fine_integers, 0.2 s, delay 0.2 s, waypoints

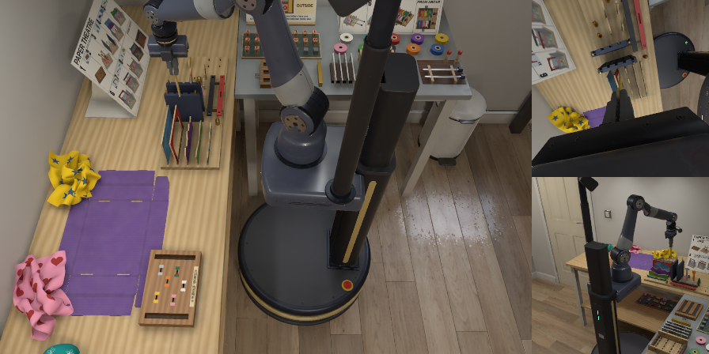R 469 -177 288, 0 -1 -100, -100 -6 0, 3. Base. Camera 104 876 1293, 4 -56 -83, -100 -7 0
46891,-17667,28801,22842,-21439,40,326,0,0,0

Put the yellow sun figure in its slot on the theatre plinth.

46857,-5551,28561,22827,-21618,72,0,-3,28,5
